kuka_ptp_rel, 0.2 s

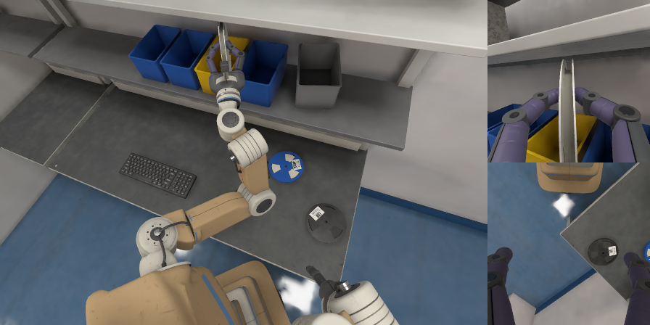R joints 154 -17 -123 71 -56 72 93, 347 6 492, 0 0 -100, 0 100 0, 126, tips 0 -74 146, 0 74 147. L joints 70 5 17 114 62 -29 3, 382 651 702, 30 93 22, 95 -30 -4, 7, tips 0 12 145, 0 -12 145. Torso joints 435. Camera 258 85 1105, 8 47 -88, 92 -38 -12

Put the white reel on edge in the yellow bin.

R: PTP_REL {A1 0.01, A2 0.10, A3 0.04, A4 0.11, A5 -0.02, A6 -0.06, A7 0.00}
L: PTP_REL {A1 -0.01, A2 5.49, A3 5.45, A4 -3.29, A5 -6.75, A6 -9.55, A7 6.95}
L: GRIP(0.0)
